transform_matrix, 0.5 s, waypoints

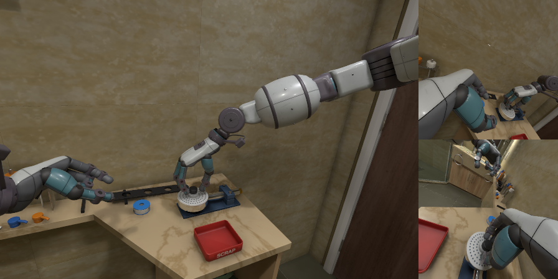R 622 -176 86, -1 0 -100, 41 91 -1, 32, tips 22 32 153, 34 84 155, 9 84 154. L 577 93 193, -14 -86 -49, -98 18 -4, 29, tips 21 -24 153, 22 -92 154, 8 -54 93. Base. Camera 98 157 476, 76 -56 -33, -57 -82 6
right matrix: -0.911 0.412 -0.005 0.622 0.412 0.911 -0.003 -0.176 0.003 -0.005 -1.000 0.086; gripper: 0.032; thumb: 0.022 0.032 0.153; index: 0.034 0.084 0.155; middle: 0.009 0.084 0.154
left matrix: -0.124 -0.983 -0.137 0.577 -0.479 0.181 -0.859 0.093 0.869 -0.041 -0.493 0.193; gripper: 0.029; thumb: 0.021 -0.024 0.153; index: 0.022 -0.092 0.154; middle: 0.008 -0.054 0.093
base: 0.000 0.000 0.000

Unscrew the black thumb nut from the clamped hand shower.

right matrix: -0.520 0.854 0.002 0.620 0.854 0.520 -0.006 -0.175 -0.006 -0.002 -1.000 0.088; thumb: 0.022 0.031 0.153; middle: 0.009 0.084 0.155
left matrix: -0.126 -0.983 -0.137 0.577 -0.479 0.181 -0.859 0.093 0.869 -0.042 -0.494 0.194; thumb: 0.021 -0.023 0.153; index: 0.022 -0.092 0.155
